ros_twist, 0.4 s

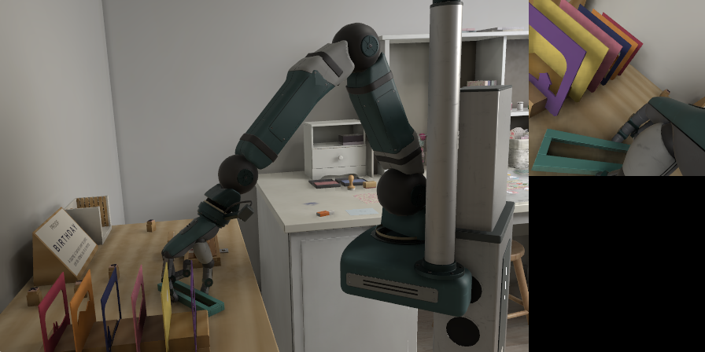R 320 450 835, -10 9 -99, 68 74 0, 25, tips 14 19 124, 15 72 125, 7 44 66. Base. Camera -243 1054 1204, 53 -83 -19, -85 -53 -4

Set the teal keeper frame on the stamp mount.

twist: {linear: {x: 0.004, y: -0.003, z: -0.002}, angular: {x: 0.13, y: 0.13, z: -0.25}}
gripper: {position: 0.027}
thumb: {thumb_x: -0.005, thumb_y: -0.020, thumb_z: 0.002}
index: {index_x: -0.002, index_y: 0.015, index_z: 0.003}
middle: {middle_x: 0.000, middle_y: 0.000, middle_z: 0.000}
cmd_vel: {linear: {x: 0.000, y: 0.000}, angular: {z: 0.000}}
